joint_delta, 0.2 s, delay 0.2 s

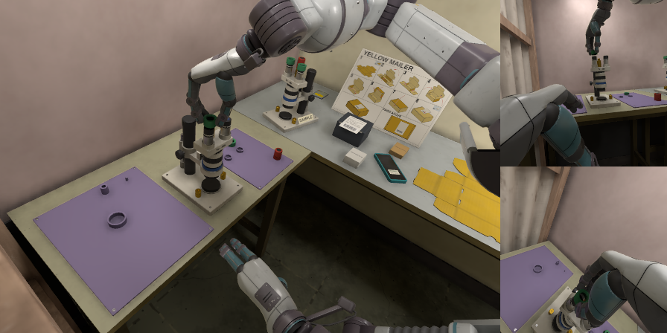R joints 131 53 -96 125 62 -78 76, 676 -142 280, 1 0 -100, 100 0 1, 24, tips 21 33 153, 34 76 155, 9 77 154. L joints 1 12 -12 141 28 -42 9, 458 18 31, 32 -60 -73, -89 9 -46, 119, tips 21 14 152, 30 -130 154, 6 -130 154. Torso joints 421. Base. Camera 402 366 636, 22 -72 -65, -91 -39 13

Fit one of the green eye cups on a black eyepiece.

R489499496504475503515485t502510498i499493498m500497499 L500500500500500500500500t500500500i500500500m500500500 B500500500
